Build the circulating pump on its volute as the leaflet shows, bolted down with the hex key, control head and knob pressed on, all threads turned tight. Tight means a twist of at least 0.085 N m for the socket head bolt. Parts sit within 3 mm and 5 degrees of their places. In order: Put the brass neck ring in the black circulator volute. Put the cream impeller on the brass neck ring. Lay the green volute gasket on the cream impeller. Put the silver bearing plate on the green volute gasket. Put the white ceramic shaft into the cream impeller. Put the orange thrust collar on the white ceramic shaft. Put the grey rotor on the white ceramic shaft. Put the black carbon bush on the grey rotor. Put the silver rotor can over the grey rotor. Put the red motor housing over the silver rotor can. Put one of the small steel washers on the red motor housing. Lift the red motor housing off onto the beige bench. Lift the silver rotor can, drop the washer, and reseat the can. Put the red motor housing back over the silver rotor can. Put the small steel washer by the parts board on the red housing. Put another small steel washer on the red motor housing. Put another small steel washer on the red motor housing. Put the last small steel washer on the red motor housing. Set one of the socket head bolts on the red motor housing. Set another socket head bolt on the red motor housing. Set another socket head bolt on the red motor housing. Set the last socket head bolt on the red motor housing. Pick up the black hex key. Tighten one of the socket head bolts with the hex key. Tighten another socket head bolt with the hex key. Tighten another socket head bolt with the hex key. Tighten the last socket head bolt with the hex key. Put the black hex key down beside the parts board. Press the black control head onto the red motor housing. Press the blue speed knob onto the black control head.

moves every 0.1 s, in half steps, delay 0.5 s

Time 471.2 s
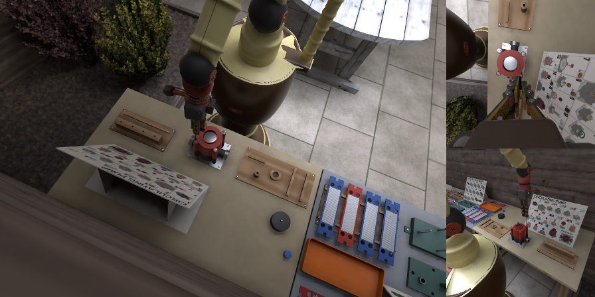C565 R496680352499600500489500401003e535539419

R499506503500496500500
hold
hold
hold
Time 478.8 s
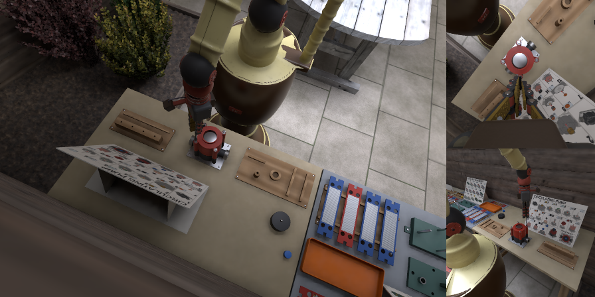C565 R496681353499600500530501405003e535539418

R495498498498624501500
R493498499498624501500
R492498502498622501500
R493498504498622501500
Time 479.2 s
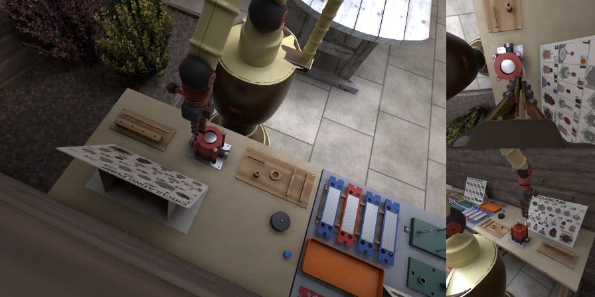C565 R496681351499600502446501416003e534540417

R494498506498624501500
R494498506498624501500
R495498507499622503500
R497498506501622502500
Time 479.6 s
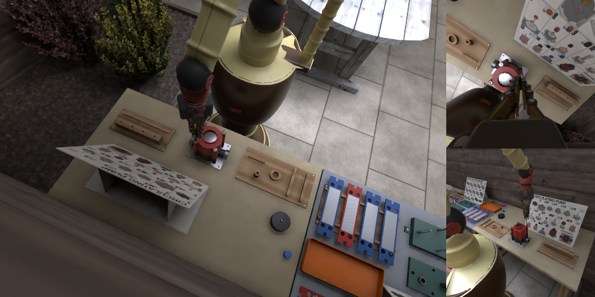C565 R495681351500600502401501488003e533540416

R497498508501624502500
R497498508498624501500
R500498509498622501500
R502498508501622502500
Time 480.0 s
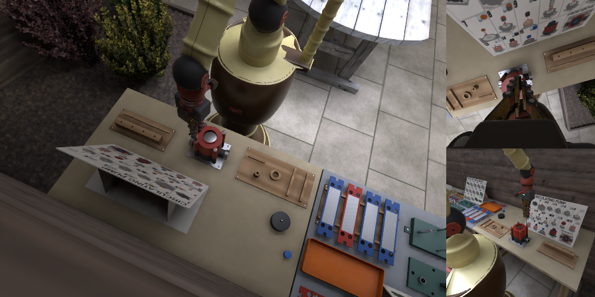C565 R494681351502600501428500570003e533540416

R502498508501624502500
R504498507500624500500
R504498507500622500500
R505498504500620500500
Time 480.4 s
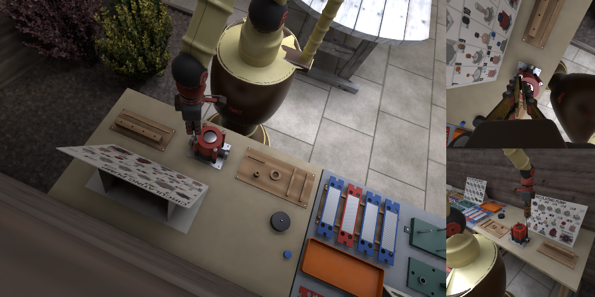C565 R493681352502600500509500600003e533540417

R504498503500606500500
R504498503500584500500
R503498501500548500500
R501498502
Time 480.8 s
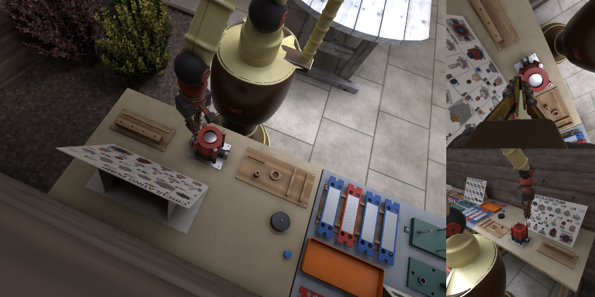C565 R494681353501600499583500556003e534539418

hold
hold
R499492503500494500500
R499486503500484500500
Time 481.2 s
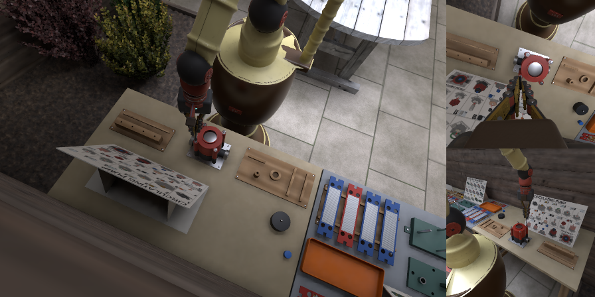C565 R495681354500600499600500490003e534539419

R497486504500462500500
R497492504500436500500
R496498502500408500500
R496498500500388500500
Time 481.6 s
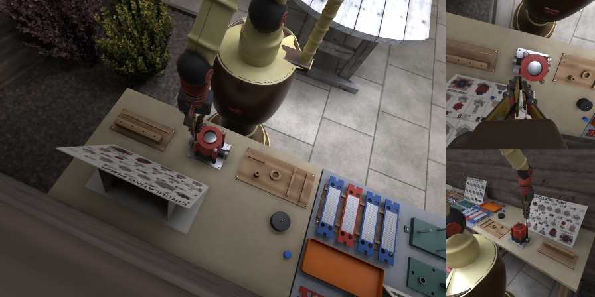C565 R495681353500600499599500488003e534539419

R495498498500380500500
R495498498500378500500
R497496499502378499500
R497496499500378500500
